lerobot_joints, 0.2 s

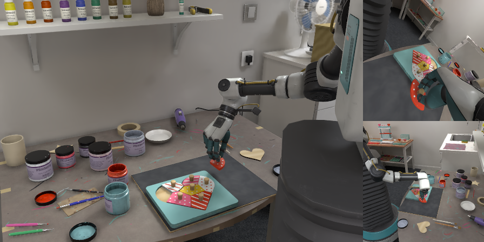R joints 4 49 71 88 -74 -87, 348 -480 86, 0 -1 -100, 45 90 0, 11, tips 15 34 124, 23 61 126, 6 59 126, -10 40 63, -22 39 57. Torso joints 349. Base. Camera 179 563 675, 26 -88 -40, -96 -28 -1
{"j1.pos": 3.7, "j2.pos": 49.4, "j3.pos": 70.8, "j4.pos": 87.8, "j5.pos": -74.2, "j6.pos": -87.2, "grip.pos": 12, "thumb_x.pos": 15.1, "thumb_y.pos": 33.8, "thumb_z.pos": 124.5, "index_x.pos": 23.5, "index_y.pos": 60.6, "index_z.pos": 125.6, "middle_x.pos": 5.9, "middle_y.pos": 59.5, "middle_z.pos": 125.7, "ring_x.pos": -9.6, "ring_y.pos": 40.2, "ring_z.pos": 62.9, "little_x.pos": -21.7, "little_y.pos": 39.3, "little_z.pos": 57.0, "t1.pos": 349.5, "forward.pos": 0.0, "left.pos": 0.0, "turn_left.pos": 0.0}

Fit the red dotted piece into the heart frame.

{"j1.pos": -1.0, "j2.pos": 50.7, "j3.pos": 77.1, "j4.pos": 88.4, "j5.pos": -66.0, "j6.pos": -76.2, "grip.pos": 0, "thumb_x.pos": 15.1, "thumb_y.pos": 36.7, "thumb_z.pos": 123.8, "index_x.pos": 23.5, "index_y.pos": 59.2, "index_z.pos": 125.0, "middle_x.pos": 5.9, "middle_y.pos": 57.9, "middle_z.pos": 125.0, "ring_x.pos": -9.6, "ring_y.pos": 40.2, "ring_z.pos": 63.3, "little_x.pos": -21.5, "little_y.pos": 39.3, "little_z.pos": 57.0, "t1.pos": 349.4, "forward.pos": 0.0, "left.pos": 0.1, "turn_left.pos": 0.0}
